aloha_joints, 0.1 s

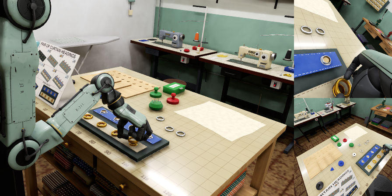R joints -60 -12 133 -29 -96 45, 330 261 44, 0 0 -100, 99 11 0, 22, tips 23 28 129, 23 84 130, 8 54 78, -14 51 70. Torso joints 704. Base. Camera 540 -622 595, -18 91 -37, 97 22 7
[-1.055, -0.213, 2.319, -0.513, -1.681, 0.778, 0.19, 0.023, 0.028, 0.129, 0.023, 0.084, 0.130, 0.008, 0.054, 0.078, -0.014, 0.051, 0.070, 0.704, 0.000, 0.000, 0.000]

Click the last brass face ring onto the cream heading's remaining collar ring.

[-1.055, -0.233, 2.290, -0.511, -1.637, 0.804, 0.06, 0.024, 0.045, 0.123, 0.026, 0.067, 0.123, 0.008, 0.054, 0.077, -0.014, 0.052, 0.068, 0.704, 0.000, 0.000, 0.000]
